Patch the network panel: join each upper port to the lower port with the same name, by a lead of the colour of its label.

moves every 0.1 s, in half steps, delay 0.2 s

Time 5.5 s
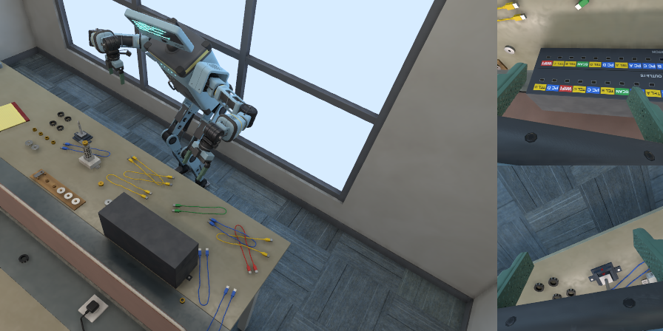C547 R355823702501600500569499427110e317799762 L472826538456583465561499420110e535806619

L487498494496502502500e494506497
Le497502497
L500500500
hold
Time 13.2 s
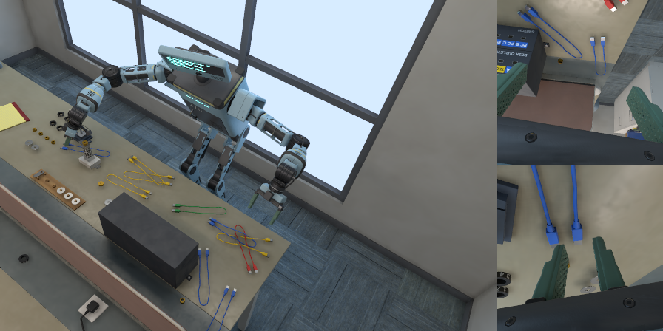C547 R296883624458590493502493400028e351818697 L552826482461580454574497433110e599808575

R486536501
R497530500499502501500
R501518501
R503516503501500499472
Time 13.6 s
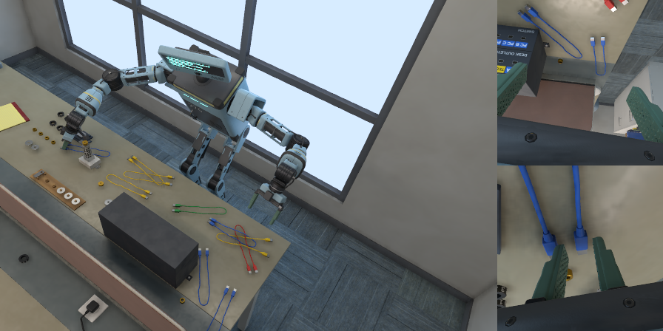C547 R292890625456589493499492400028e352821694 L552826482461580454574497433110e599808575

R501516501
hold
hold
R503510500 L494500500501500499460
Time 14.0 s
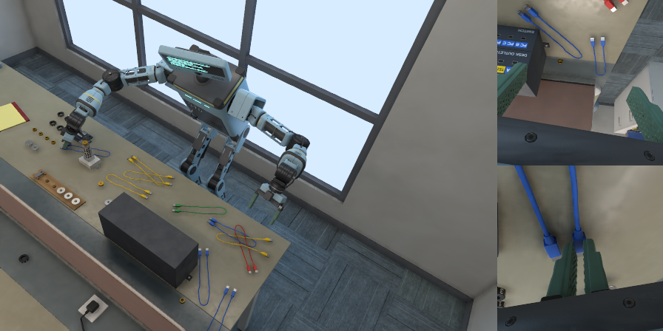C547 R292890625456589494499492400000e352821694 L552826482461580454574497433110e599808575

R501492501 L482502502504496496460
R500468500 L468504506508490494460
R499434499 L457504509511488491460
R500412500500498500500 L450506511512486489471
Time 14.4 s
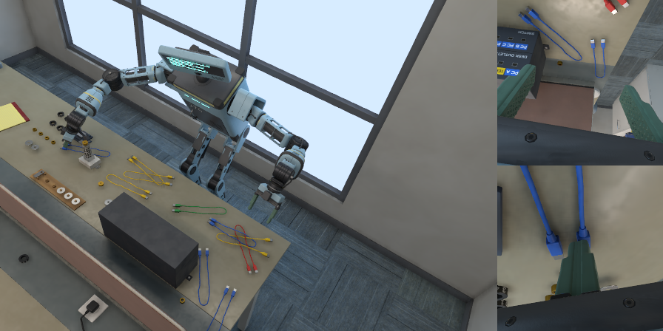C547 R292887625456590494499493400000e351820695 L549827482465582455576497435079e596811573

R499398499499492501500e494458524 L443506516514484491500
R500394497499486504500e494456524 L439504520515484489500
R499392499500482506500e495462520 L437504522515486489500
R498390496502478507500e498460520 L438504524517486491500
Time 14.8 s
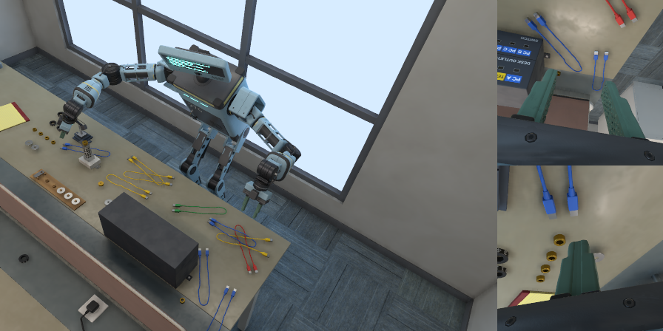C547 R292863625455589489508492401000e350811700 L535828486478590461584497445050e585817564

R498390496502476507500 L438506527515484492500
R498390496500476506500 L439506529515484492500e449500473
R498390496499476507500 L439504531517484491500e455484475
R498390496499476507500 L441502533518484492500e458478478
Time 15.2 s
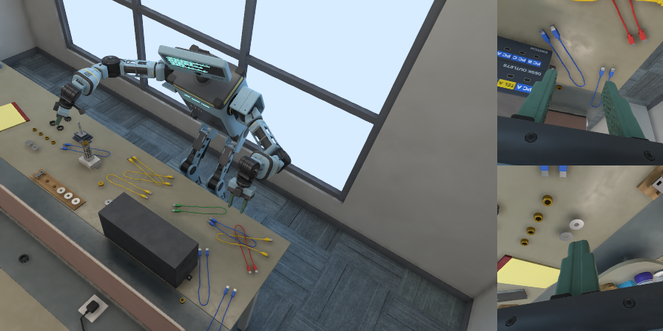C547 R292841624453586482524493403000e350803704 L523829491487594469589497454050e573818557

R498390496499474507500 L442504534517486493500e461476481
R500390494499474507500 L441504536518486495500e464472483
R500390494498476509500 L442502537518484495500e461472484
R500390494496476507500 L442502537518484495500e455474484
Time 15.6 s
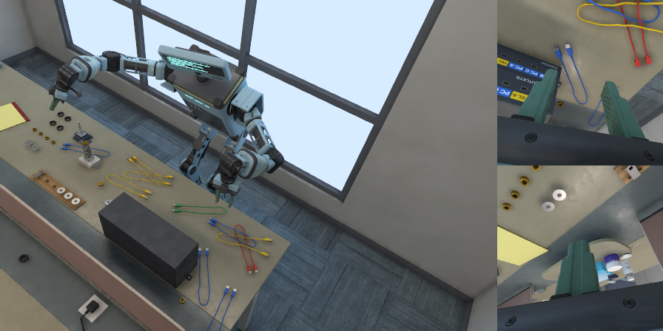C547 R292817623453583472543494410000e350796704 L509829499495598481593498465050e564813553

R504390493497476506500 L441502538517484496500e458472487
R509392490497476506500 L441502538517484496500e457472488
R519392485496474507500 L441502538520486496500e457470491
R529396480496474507500 L441500538518486498500e454472491
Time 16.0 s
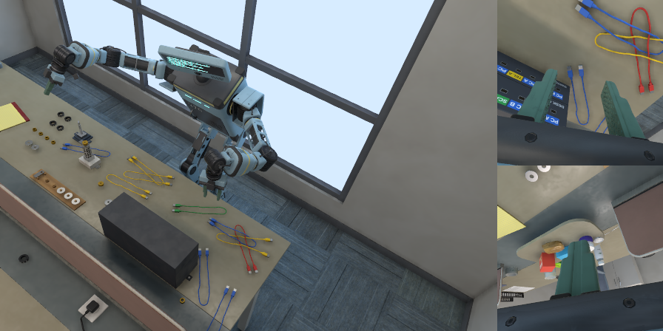C547 R293792622455580461559494420000e352787701 L497830507501600494597498476050e555807550

R543402474495476506500 L441500538518484498500e459470495
R554408468495476506500 L441502538518484498500e457472496
R566420463495474506500 L441500538517484499500e455474497
R574430457495474506500 L440500537518486500500e453472498
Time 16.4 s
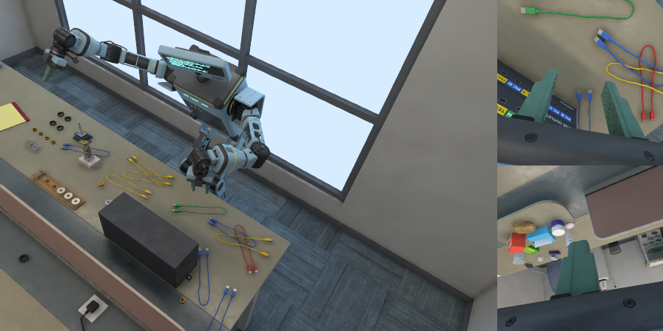C547 R302770616460576449574495433000e355778695 L483830516503600508599498488050e545800548

R583444453496476504500 L440500537518486500500e458470502
R591454450495476506500 L440500537518484500500e455472502
R595462448493474505500 L438500539518484500500e453480504
R596472447494474503500 L438502539518484500500e449496503
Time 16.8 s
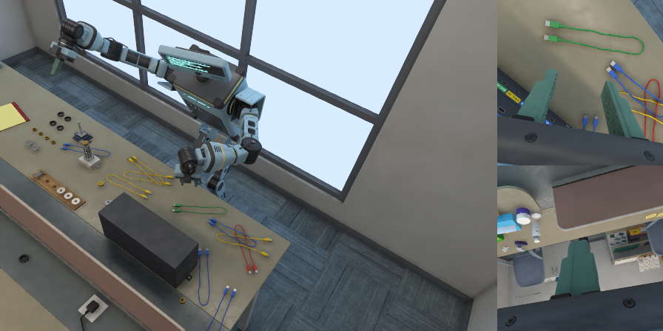C547 R321757606467572439586497449000e357772691 L470830524501597522600499499050e535794549

R598472445492474503500 L437498537517484502500e451502504
R598476445492474503500 L440502537517484502500e455508505
R598474448493474502500 L440498537519486503500e456510506
R599476447493474502500 L438500539519486503500e455508508
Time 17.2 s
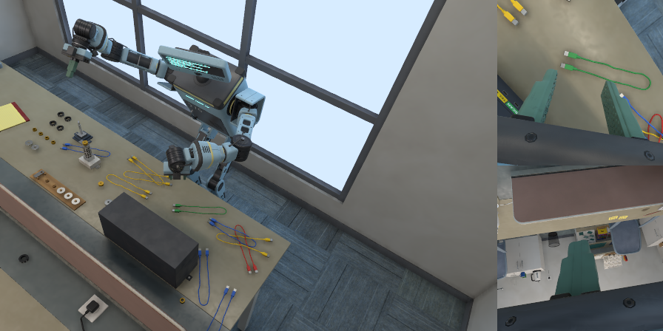C547 R342750595478568430594497467000e359770686 L456830533497594535599499511050e524794550

R599476447493474502500 L438502539517484505500
R598472448493474502500 L438498539516484506500
R599478447493474502500 L441504541517484505500
R599476447492474503500 L440502543517484505500
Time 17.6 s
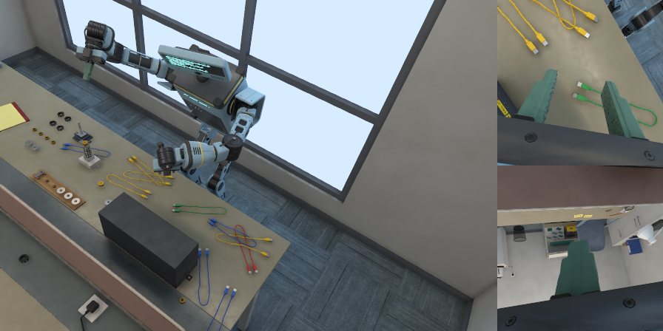C547 R364745583491564424599497487000e363767677 L442830541490588547597499523050e515796551

R599476450492474500500e529484459 L441504544519486506500
R599474450492474500500 L444508547517486508500
R599472450492474500500 L453510546516484506500
R602474450492474500500 L461510546516486506500
